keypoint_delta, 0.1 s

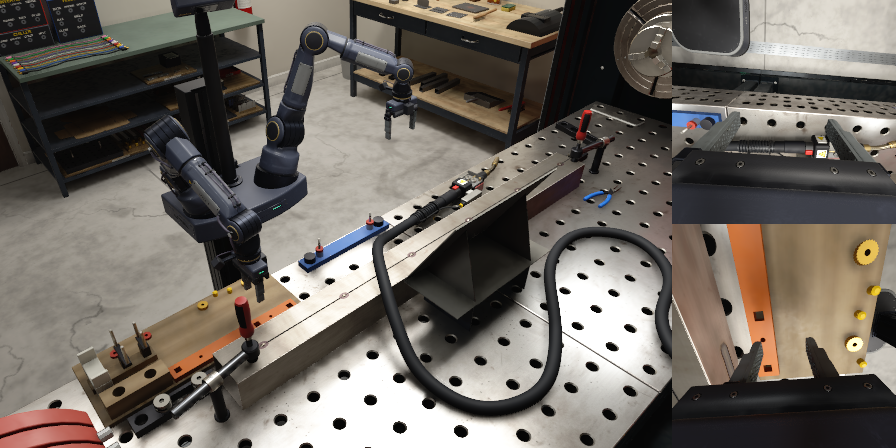R -251 1029 1100, 0 100 0, -64 0 77, 54. L 211 889 1780, 0 100 0, 77 0 64, 110. Base. Camera 1988, -1 59 81, 100 2 0

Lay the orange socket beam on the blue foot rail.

R470500455501501499501501499 L500500500500501499500500500 B500500500
